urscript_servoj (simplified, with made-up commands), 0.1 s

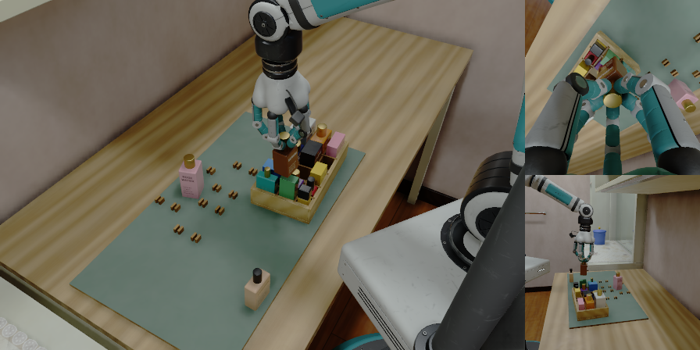R joints -32 1 120 -4 63 10, 405 198 980, -2 -9 -100, 91 41 -5, 17, tips 0 -16 146, 15 -5 146, 10 13 146, -9 14 146, -16 -5 146. Torso joints 581. Base. Camera -215 538 1545, 66 -31 -69, -42 -91 1
servoj([-0.5599, 0.0095, 2.0883, -0.0725, 1.1061, 0.1664])
rq_move(228)
set_thumb([0.000, -0.016, 0.146])
set_index([0.015, -0.005, 0.146])
set_middle([0.010, 0.013, 0.146])
set_ring([-0.009, 0.014, 0.146])
set_little([-0.016, -0.005, 0.146])
set_torso([0.581])
set_base([0.000, 0.000, 0.0000])

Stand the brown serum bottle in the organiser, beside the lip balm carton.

servoj([-0.4517, 0.0523, 2.0736, -0.1106, 1.0802, -0.0786])
rq_move(230)
set_thumb([0.000, 0.009, 0.129])
set_index([-0.016, 0.006, 0.121])
set_middle([-0.012, -0.015, 0.119])
set_ring([0.011, -0.016, 0.119])
set_little([0.016, 0.004, 0.121])
